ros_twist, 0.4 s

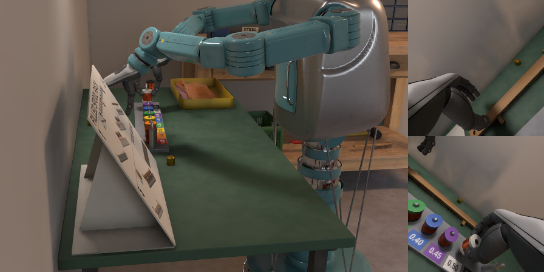R 565 -174 80, 7 -1 -100, 99 -11 7, 26, tips 15 25 124, 21 65 125, 4 67 126. L 671 109 105, 3 0 -100, -99 10 -3, 48, tips 15 -16 125, 22 -78 125, 4 -78 126. Base. Camera 691 1512 535, -18 -92 -34, -98 18 3

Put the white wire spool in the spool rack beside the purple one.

right_twist: {linear: {x: -0.001, y: 0.001, z: -0.024}, angular: {x: 0.00, y: 0.00, z: 0.00}}
right_gripper: {position: 0.011}
right_thumb: {thumb_x: 0.000, thumb_y: 0.000, thumb_z: 0.000}
right_index: {index_x: 0.000, index_y: 0.000, index_z: 0.000}
right_middle: {middle_x: 0.000, middle_y: 0.000, middle_z: 0.000}
left_twist: {linear: {x: 0.000, y: 0.000, z: 0.000}, angular: {x: 0.00, y: 0.00, z: 0.00}}
left_gripper: {position: 0.048}
left_thumb: {thumb_x: 0.000, thumb_y: 0.000, thumb_z: 0.000}
left_index: {index_x: 0.000, index_y: 0.000, index_z: 0.000}
left_middle: {middle_x: 0.000, middle_y: 0.000, middle_z: 0.000}
cmd_vel: {linear: {x: 0.000, y: 0.000}, angular: {z: 0.000}}
